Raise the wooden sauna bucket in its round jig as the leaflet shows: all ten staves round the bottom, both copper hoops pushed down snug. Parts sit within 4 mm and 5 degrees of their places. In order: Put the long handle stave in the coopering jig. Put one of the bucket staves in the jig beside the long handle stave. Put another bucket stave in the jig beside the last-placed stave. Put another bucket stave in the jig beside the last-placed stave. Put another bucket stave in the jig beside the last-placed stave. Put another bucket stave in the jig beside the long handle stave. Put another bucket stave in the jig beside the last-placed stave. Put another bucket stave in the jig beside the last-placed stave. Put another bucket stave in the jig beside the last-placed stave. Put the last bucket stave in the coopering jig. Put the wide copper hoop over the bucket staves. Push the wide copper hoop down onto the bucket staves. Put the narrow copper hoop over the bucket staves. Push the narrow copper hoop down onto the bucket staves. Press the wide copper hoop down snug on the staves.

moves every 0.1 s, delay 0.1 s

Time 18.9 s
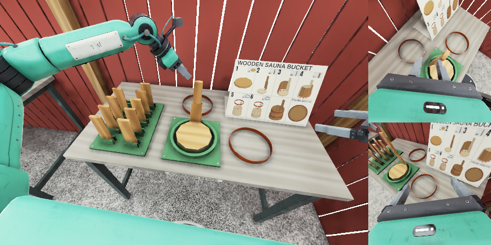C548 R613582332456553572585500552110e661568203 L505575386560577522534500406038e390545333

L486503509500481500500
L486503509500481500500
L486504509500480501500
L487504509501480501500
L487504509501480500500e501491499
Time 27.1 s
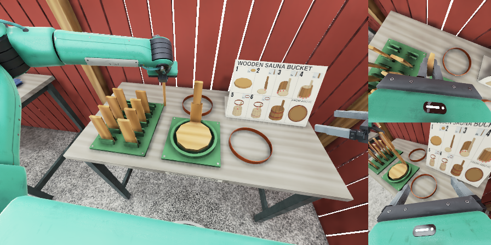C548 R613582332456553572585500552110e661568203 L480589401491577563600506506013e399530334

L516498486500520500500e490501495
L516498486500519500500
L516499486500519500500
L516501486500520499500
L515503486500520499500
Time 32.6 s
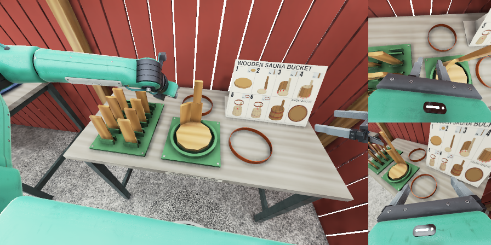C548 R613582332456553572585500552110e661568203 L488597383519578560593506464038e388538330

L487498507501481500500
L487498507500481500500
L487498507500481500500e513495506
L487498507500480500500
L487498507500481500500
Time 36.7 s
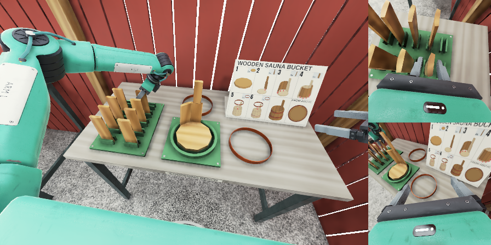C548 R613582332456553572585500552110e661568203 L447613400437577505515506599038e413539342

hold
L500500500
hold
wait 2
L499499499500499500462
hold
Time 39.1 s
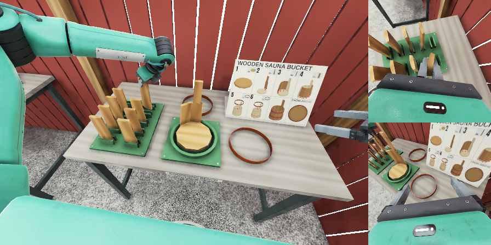C548 R613582332456553572585500552110e661568203 L456592395446577534560506580013e406523335

L516492489500519500500
L517493489500519500500
L517495488500518500500
L518496488500519499500
L518497487500519499500
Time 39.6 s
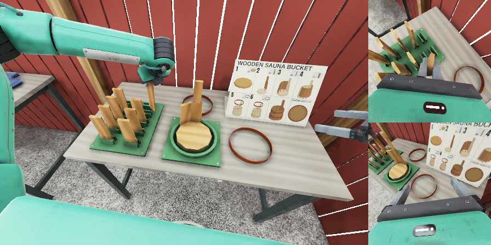C548 R613582332456553572585500552110e661568203 L464589390459577549581507558013e402521333

L518498487500519500500
L518499487500519500500e495497496
L519501487500519500500e495497496
L519503487500519500500e495500497
L519504487500519500500e495502498
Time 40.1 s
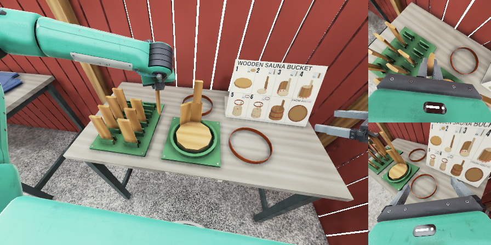C548 R613582332456553572585500552110e661568203 L474588384478577560596506527013e399520330

L519504487500519500500
L519505487499519499500
L519507488499519499500
L518508488500519500500
L517509488500519500500e497505500
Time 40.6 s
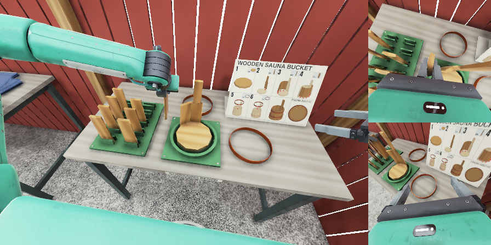C548 R613582332456553572585500552110e661568203 L485591378500578563600506492013e396522330

L517510487500519500500e496505500
L516511488500519500500e495507500
L513515490500516499500e495510501
L508519494500511499500
L503517497500507500500
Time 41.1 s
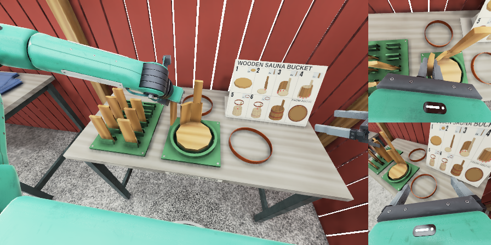C548 R613582332456553572585500552110e661568203 L493596373521578560592506461013e394525330

L500511499
L499505499
hold
hold
hold
L503504497
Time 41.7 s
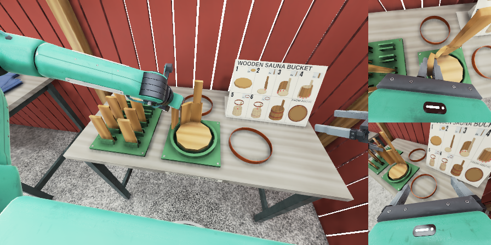C548 R613582332456553572585500552110e661568203 L494602372524578558589506455013e393529331

L506509495
L506511496501499499500
L503511497
L500511498e504504503
L499511499
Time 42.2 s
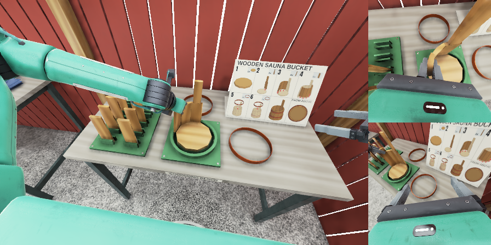C548 R613582332456553572585500552110e661568203 L496607371524577559590506456013e396532333

L500510499
L499512500
L499510500
L500509499
L500505499500500501500
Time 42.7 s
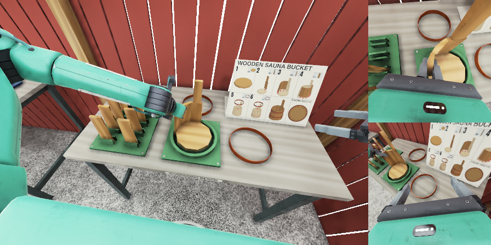C548 R613582332456553572585500552110e661568203 L497612371525577559590505456013e397535334

hold
L499502499
hold
hold
L499502499500500500525
hold
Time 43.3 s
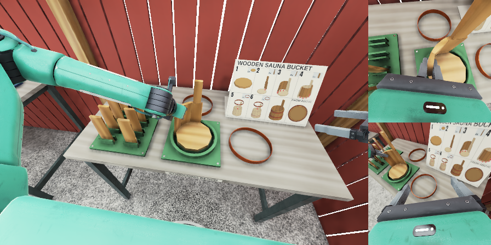C548 R613582332456553572585500552110e661568203 L497613371524577559589506456013e397535335

L499501499
hold
L499497497
L497488492
L494477486e491483491
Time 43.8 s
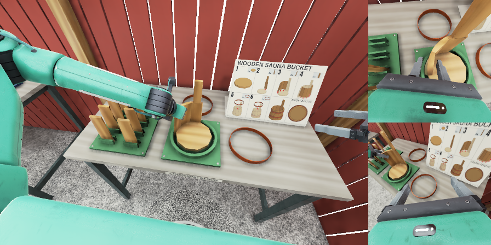C548 R613582332456553572585500552110e661568203 L497612370524577559589506456038e397535335

L492471483500498500500
L491471485500495500500
L492474492500489500500
L492475500500484500500e509482498
L492475505500481500500e514480500
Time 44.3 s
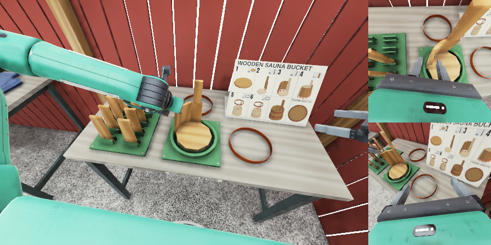C548 R613582332456553572585500552110e661568203 L493598364518577561594506466038e394527331

L492475507500480500500e515482500
L492476508500480500500e515484501
L492477509500480500500e515486501
L492477509500480500500e515485500
L491478509500480500500
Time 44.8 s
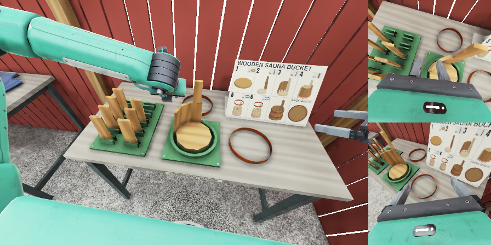C548 R613582332456553572585500552110e661568203 L489586369495577563600505501038e401518331

L489479510500480500500
L487480512500480500500
L484484514500480500500
L483491515500481501500
L480499514500480501500
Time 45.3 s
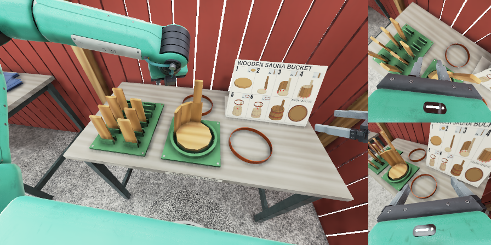C548 R613582332456553572585500552110e661568203 L483576375473578557593506536038e407513331

L479506513501480500500e506501503
L479512511501480500500
L480514510500481500500
L480516508500481500500
L480516506500480500500
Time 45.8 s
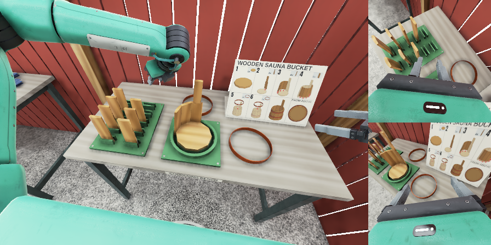C548 R613582332456553572585500552110e661568203 L472580382455578544574506566038e410515333

L481518504500480500500
L481518502500481500500
L481520500500481500500
L482519499501480500500
L482520498501480500500
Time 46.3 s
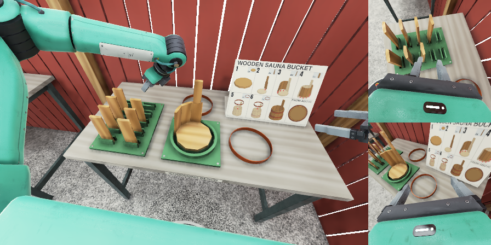C548 R613582332456553572585500552110e661568203 L463590384442578525547506588038e411521336

L483520498500481500500e501512505
L482521498500482500500e499511504
L483519498500484500500
L488514498500490499500
L493508499
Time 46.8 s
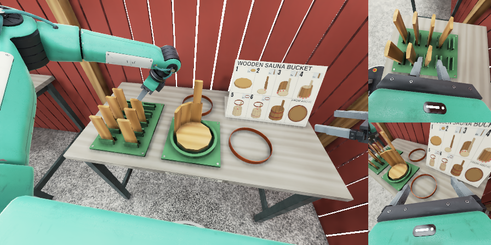C548 R613582332456553572585500552110e661568203 L454601383437577506516506598038e411528338

hold
L499501499
hold
hold
L492509500
L485518500
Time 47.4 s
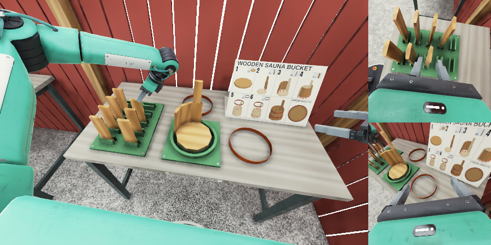C548 R613582332456553572585500552110e661568203 L453602383437578505515506599038e410529338

L482522500
L483520501499499500500
L486517500
L489513500
L494506499
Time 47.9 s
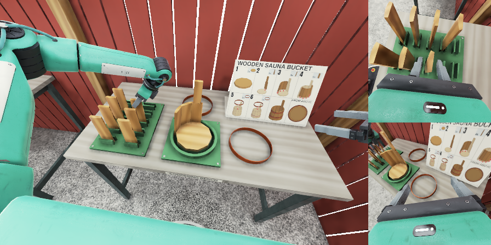C548 R613582332456553572585500552110e661568203 L446612384437578503514507599038e405534338

L498502499
hold
hold
L499500499500500500462
hold
